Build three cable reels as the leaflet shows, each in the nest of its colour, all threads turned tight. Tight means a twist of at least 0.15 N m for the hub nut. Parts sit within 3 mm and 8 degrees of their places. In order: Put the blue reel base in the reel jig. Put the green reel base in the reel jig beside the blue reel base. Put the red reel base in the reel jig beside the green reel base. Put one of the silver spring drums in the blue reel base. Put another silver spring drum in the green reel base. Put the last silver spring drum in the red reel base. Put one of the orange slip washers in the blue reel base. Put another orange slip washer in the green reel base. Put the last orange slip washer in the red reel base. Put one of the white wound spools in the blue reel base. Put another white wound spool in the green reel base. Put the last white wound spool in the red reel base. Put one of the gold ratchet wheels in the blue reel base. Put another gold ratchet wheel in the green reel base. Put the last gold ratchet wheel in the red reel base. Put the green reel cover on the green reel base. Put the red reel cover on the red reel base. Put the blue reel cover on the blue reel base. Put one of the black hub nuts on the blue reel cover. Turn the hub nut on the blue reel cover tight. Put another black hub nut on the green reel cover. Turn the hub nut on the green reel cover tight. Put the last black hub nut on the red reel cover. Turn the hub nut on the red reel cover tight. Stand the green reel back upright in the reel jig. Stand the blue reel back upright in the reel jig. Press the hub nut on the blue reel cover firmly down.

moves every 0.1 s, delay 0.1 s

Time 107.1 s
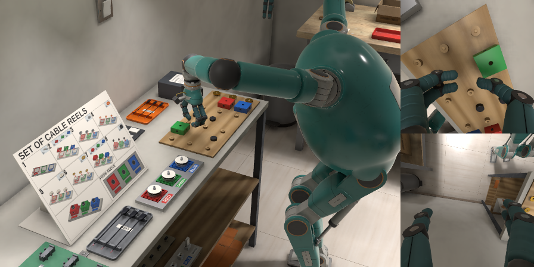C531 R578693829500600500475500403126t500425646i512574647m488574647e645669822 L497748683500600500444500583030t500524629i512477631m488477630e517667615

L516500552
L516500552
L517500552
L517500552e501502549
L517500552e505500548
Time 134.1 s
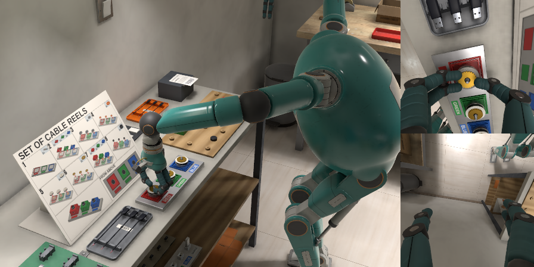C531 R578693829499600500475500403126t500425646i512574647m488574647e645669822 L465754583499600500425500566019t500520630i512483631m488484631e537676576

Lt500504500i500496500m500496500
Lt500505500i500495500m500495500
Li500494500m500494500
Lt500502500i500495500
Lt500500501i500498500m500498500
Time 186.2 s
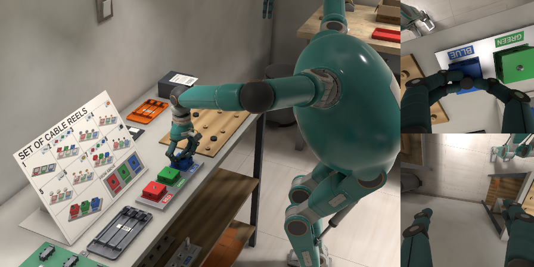C531 R578693829499600500475500403126t500425646i512574647m488574647e645669822 L486753622500600500412500452017t500518629i512486630m488483630e539670576

L500501501500553500500t500495498
L500501501500553500500m500503499e499500501
L500501501500552500500
L500501501500552500500
L501501501500553500500
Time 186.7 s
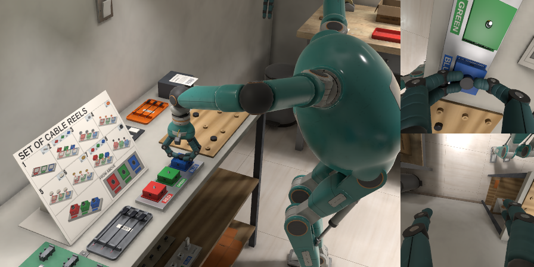C531 R578693829500600500475500403126t500425646i512574647m488574647e645669822 L485753622500600501411500545016t500518629i512485630m488483630e539671576

L501501501499553500500e499500501
L501501501499552500500
L501501501500552500500
L502501501500553500500
L502501500500553500500e500500500
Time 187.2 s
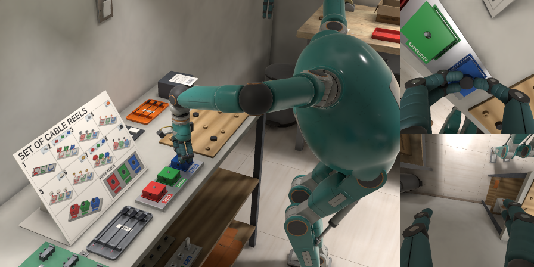C531 R578693829500600500475500403126t500425646i512574647m488574647e645669822 L485753623500600500478500598016t500518629i512485630m488483630e539671576

L502501500500552500500
L502501500499552500500t500496499i500504498
L501502500499552500500
L501502500500552500500e500500500
L501501499500553500500
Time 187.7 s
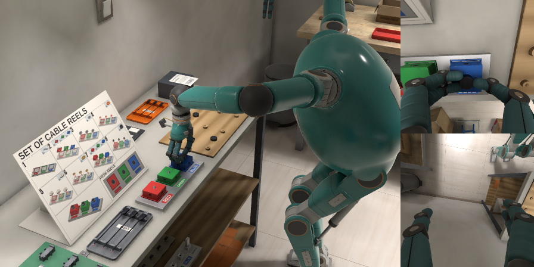C531 R578693829500600500475500403126t500425646i512574647m488574647e645669822 L485753623500600500568500573016t500518629i512485629m488483630e539672576

L502501499500553500500
L501501499499552500500
L501501499499552500500t500497499e500498501
L501501499500552500500t500498499i500502499m500502499
L501501499500552499500t500501500i500500501m500500501
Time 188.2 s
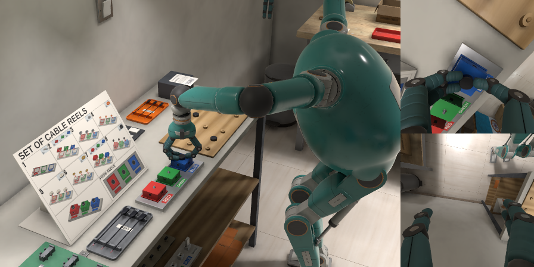C531 R578693829500600500475500403126t500425646i512574647m488574647e645669822 L486753623500600500597500475017t500518629i512485630m488483630e539672576

L500501499500539500500t500502500i500498500m500498500
L500501500500518500500t500503500i500497500m500497500
L500501500t500503500i500497500
Li500498500m500497500
hold
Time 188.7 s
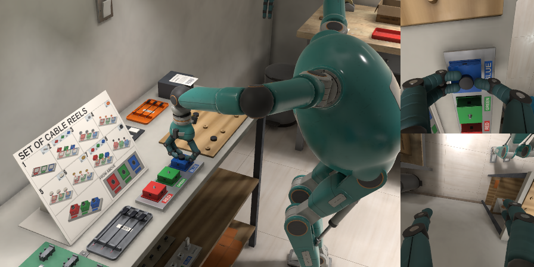C531 R578693829499600500475500403126t500425646i512574647m488574647e645669822 L486753623500600500582500443022t500521629i512482630m488481630e539672575

L500501500500487500500i500499500
L500500500500467500500m500498501
L499500500500453500500t500501501i500499500
L499500501500449500500e499497502
L499501501500449500500m500499501
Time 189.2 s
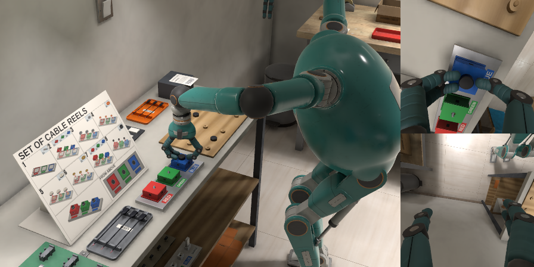C531 R578693829500600500475500403126t500425646i512574647m488574647e645669822 L486753623500600500600500500025t500522629i512481630m488479630e539672576

L499500500500449500500
L500500500501449500500
L500501500501449500500e500497501
L499501500500449500500
L499500500500449500500m500500501
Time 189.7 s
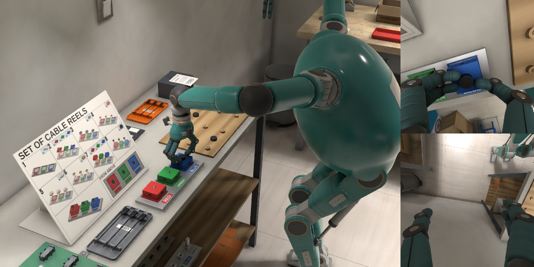C531 R578693829499600500475500403126t500425646i512574647m488574647e645669822 L486753623500600500558500582026t500522629i512481630m488478631e539671576

L500501499500449500500t500499500
L500501499500449500500
L500500500500449500500t500499499e500497501
L500500500501449500500
L499500500501448500500
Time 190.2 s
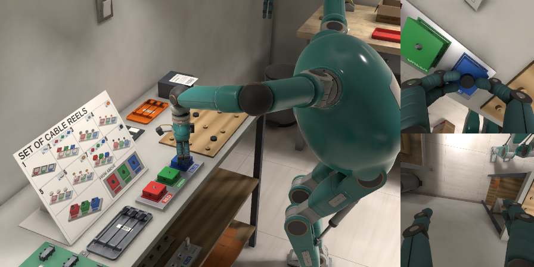C531 R578693829499600500475500403126t500425646i512574647m488574647e645669822 L486753623500600501458500591024t500521629i512481630m488479631e539671576

L500500499500448500500
L500500499500449500500e500498501
L500500499500449500500m500501500
L500500500500449500500
L501500500500449500500
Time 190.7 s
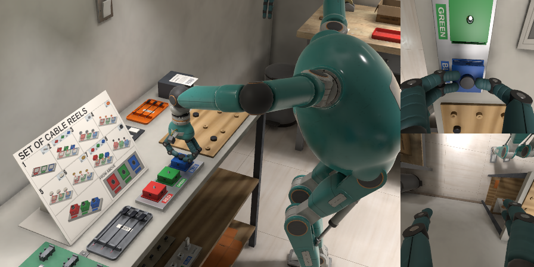C531 R578693829500600500475500403126t500425646i512574647m488574647e645669822 L486753622500600500402500518024t500521628i512481630m488479631e539670576

L501500499500449500500t500501501e500498501
L501500499500449500500i500499501
L500500500500449500500
L501500500500449500500t500499501i500500501m500501500e500497501
L501500500500449500500t500495500i500505500m500505500
